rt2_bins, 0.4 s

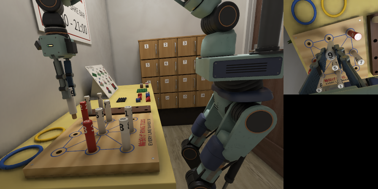R 587 256 164, 0 0 -100, 17 -98 0, 25. Base. Camera 232 685 255, 20 -95 -24, -98 -19 -8

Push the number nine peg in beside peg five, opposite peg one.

0 129 135 102 128 128 128 254 128 128 128
